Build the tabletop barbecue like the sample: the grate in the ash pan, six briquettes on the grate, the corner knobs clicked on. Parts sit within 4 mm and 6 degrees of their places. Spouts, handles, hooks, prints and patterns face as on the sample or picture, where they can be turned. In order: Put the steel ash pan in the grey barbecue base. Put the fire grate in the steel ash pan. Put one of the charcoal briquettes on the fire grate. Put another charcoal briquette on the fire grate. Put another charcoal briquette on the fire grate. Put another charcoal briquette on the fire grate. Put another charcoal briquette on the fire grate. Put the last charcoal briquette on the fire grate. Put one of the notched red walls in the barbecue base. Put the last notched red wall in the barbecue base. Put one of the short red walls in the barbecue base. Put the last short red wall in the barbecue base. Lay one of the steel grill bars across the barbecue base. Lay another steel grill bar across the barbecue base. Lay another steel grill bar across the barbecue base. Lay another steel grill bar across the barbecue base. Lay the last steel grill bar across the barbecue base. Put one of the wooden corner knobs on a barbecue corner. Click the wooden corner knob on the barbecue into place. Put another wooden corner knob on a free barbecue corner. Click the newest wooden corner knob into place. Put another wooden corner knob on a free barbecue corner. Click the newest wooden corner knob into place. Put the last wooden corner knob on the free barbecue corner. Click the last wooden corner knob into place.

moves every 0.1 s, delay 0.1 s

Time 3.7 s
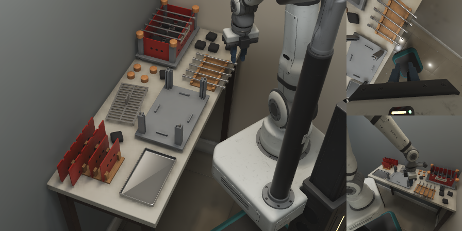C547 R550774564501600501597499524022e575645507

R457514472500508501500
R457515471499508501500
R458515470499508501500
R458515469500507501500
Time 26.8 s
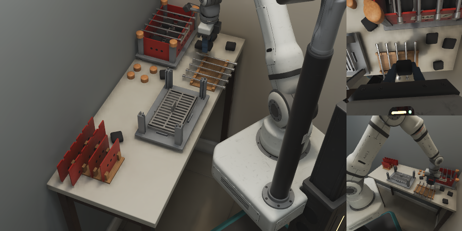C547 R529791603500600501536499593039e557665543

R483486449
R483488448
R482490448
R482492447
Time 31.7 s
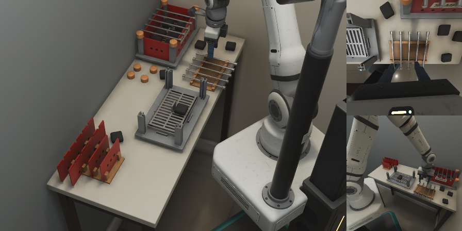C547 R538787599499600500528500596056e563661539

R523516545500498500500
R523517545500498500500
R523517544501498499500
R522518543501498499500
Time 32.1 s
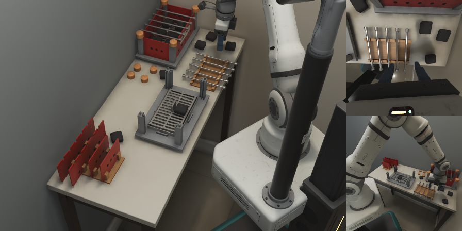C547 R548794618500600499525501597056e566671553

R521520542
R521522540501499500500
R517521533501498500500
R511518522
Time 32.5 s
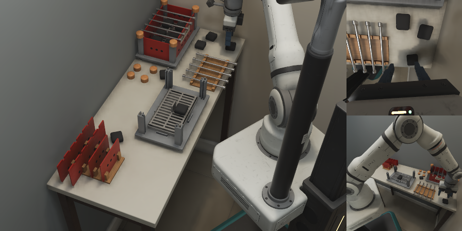C547 R557803634500600500523500597056e570683565

R506513512
R502506505
hold
hold
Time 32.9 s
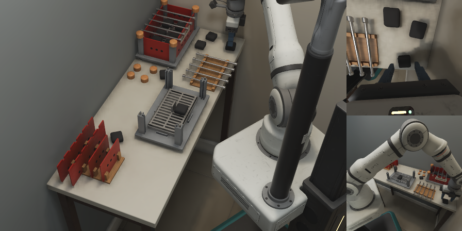C547 R558807638500600500522500597056e570687568

R500499500
hold
hold
R500499500
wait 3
R500510500
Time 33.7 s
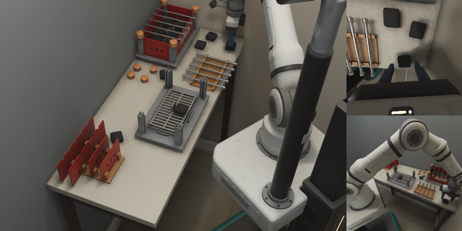C547 R558807638500600500522500597056e570687568

R501520500
R501524500
R500520500
R500512499
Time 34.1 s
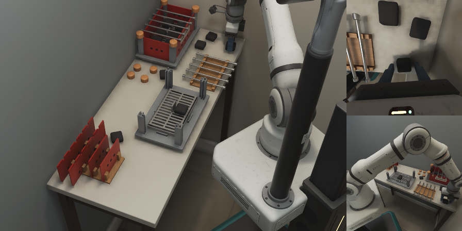C547 R558815638500600500522500597056e570692571

R500504500
hold
hold
R500500500500500500481
hold
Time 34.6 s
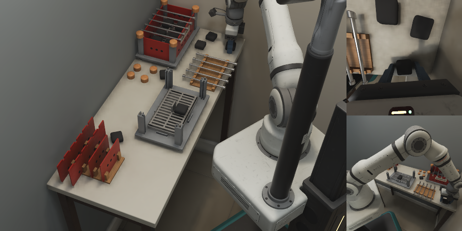C547 R558816638500600500522500597056e570693572

hold
hold
R500498499
R498488497
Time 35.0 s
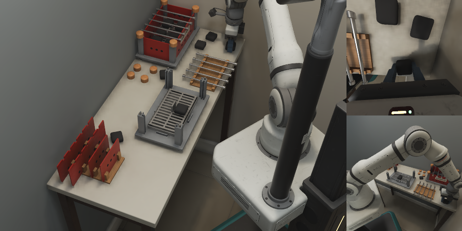C547 R558816638500600500522500597039e570693571

R496477493
R490469481500501500500
R484466469500502500500
R480467462500502500500
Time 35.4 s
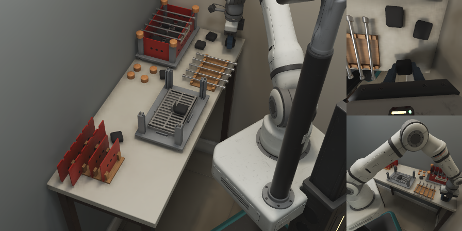C547 R555807632500600500523500597039e568681563

R479470458499502500500
R478473457499502500500
R477475456499502500500
R476477455499502500500
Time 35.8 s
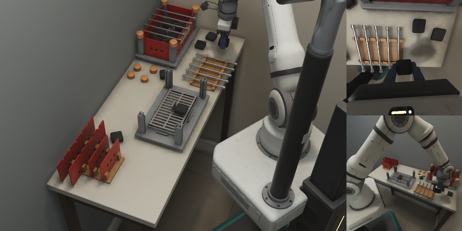C547 R546794615500600500526500596039e564668549

R476479455500502500500
R476481455500502501500
R476482454499502501500
R476484453499502500500
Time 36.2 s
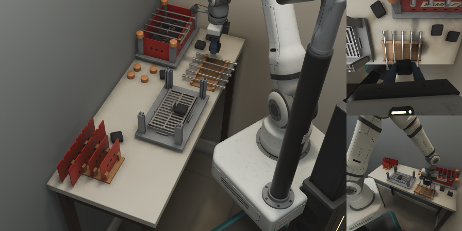C547 R535785595499600501529499596039e562658534

R475486452499502500500
R475489452499502500500
R475492452499503500500
R474497452
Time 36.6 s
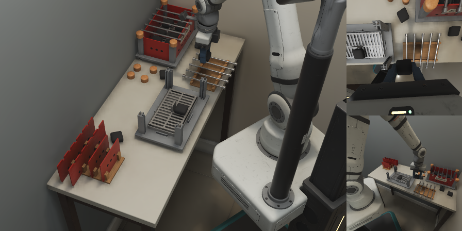C547 R525780575500600500532500595039e560652520

R474504453500502500500
R477517458500502500500
R481527465499502501500
R488529479
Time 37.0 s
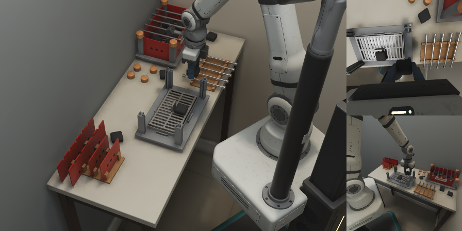C547 R514784555500600500535499593039e554652515

R495524491499501500500
R499514498500501500500
hold
R500500499
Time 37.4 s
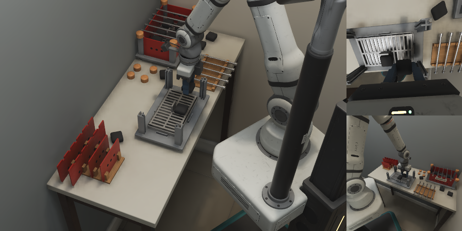C547 R512792552500600500537500593039e549655518

hold
hold
hold
R500510500
R500520500
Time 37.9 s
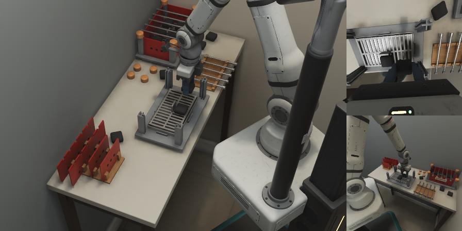C547 R512792551500600500537500593039e548655519

R499525501
R499523500
R500517500
R500512500
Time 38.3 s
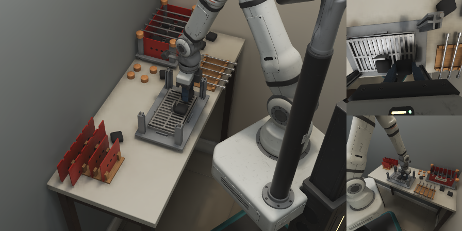C547 R512803551500600500537500593039e542660524

R500506500
hold
hold
R500499500500500500515
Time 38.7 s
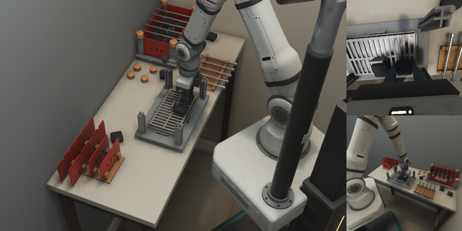C547 R512805551500600500537500593039e541661525

hold
R500500500
hold
R501498500
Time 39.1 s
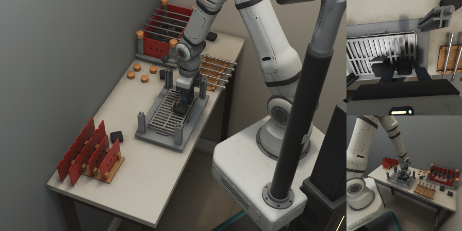C547 R512805552500600500537500593054e541661525

R501488500
R501478502
R504474516500501500500
R508477532501502500500
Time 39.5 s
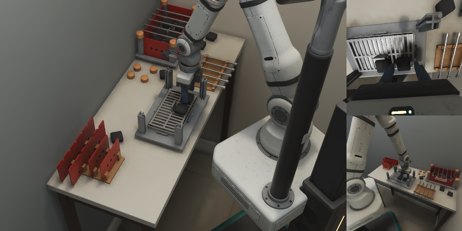C547 R513797554500600500537500593054e546658522

R512486545501502499500
R513495550501502499500
R513501552
R514504552501502499500
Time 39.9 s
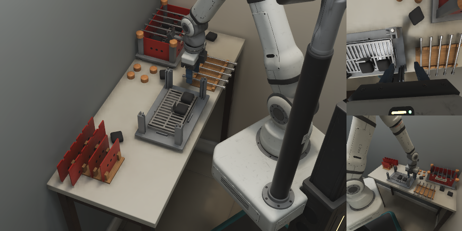C547 R518794575500600501540499592054e551660530

R514505552502502499500
R513505551502502499500
R513506551502502500500
R514507552502502500500
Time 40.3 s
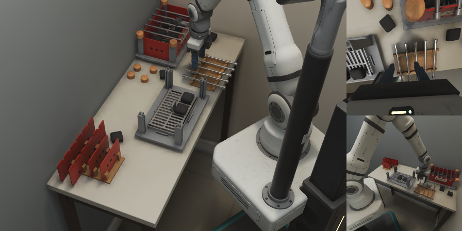C547 R524796597501600503543497590054e553666542

R514507551501502499500
R513508551501502499500
R513508551502502500500
R514508551502502500500
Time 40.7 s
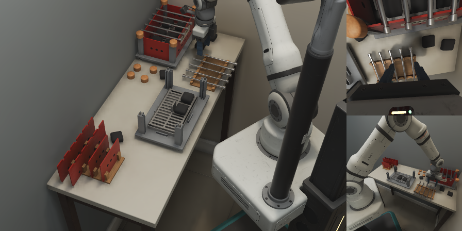C547 R530800619502600504545496589054e555676555

R513509551502502499500
R513510551
R513509550501502500500
R513508547502502500500
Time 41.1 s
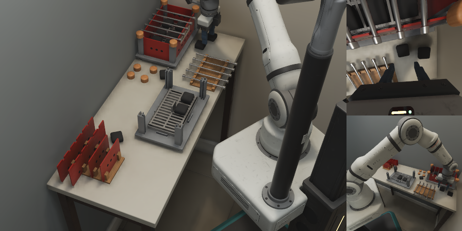C547 R536804641503600505548494588054e558689567

R510507537
R506505525501501500500
R503502513501501500500
hold
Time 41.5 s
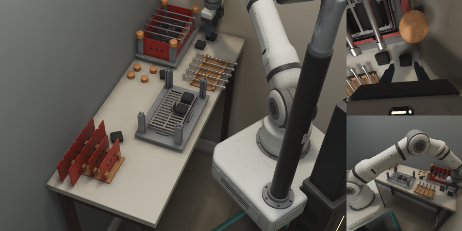C547 R539806653503600506549493587054e559699572

hold
hold
hold
hold
R500510501
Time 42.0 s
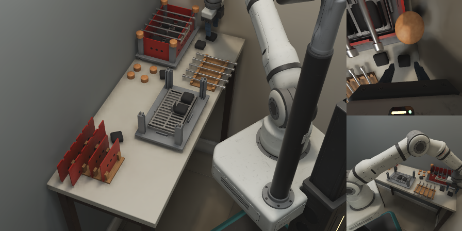C547 R539806653503600507549493587054e559698572

R500521502
R501525502
R501520501
R501511500
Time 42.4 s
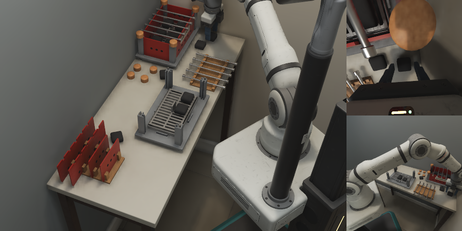C547 R539814653503600507549493587054e559704575

hold
R500500500
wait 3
R500500500500500500483
hold
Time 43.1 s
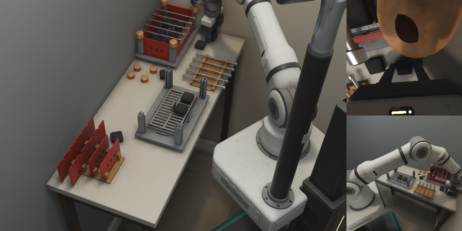C547 R539816654503600507549492587054e559705575

hold
hold
hold
hold
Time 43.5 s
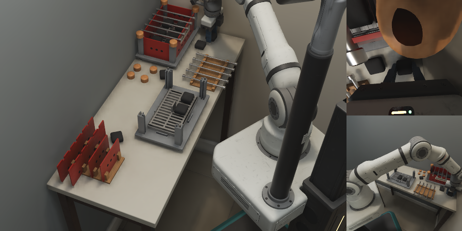C547 R539816654503600507549493587039e559705575

R500493499
R500482498
R497470492
R492463482500499500500
